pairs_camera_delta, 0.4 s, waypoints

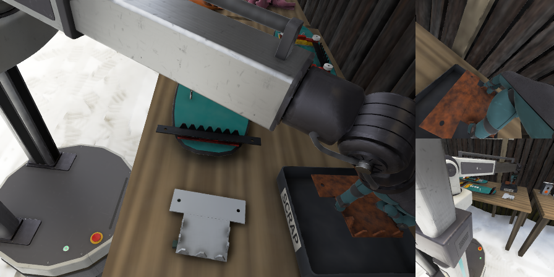R 279 118 456, -9 64 77, 100 7 6, 80, tips 15 0 123, 24 99 121, 7 91 123, -8 29 64, -17 31 56. Base. Camera 1338, 10 -67 -73

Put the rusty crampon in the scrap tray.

position x=-2 y=+20 z=+26 rotation rx=+0.4 ry=+0.3 rz=-0.6 grip=-14 thumb thumb_x=+3 thumb_y=+39 thumb_z=-5 index index_x=+0 index_y=-20 index_z=+4 middle middle_x=-2 middle_y=-15 middle_z=-1 ring ring_x=+0 ring_y=+0 ring_z=-1 little little_x=+0 little_y=+0 little_z=+0 | base forward=+0 left=+0 turn_left=+0.0
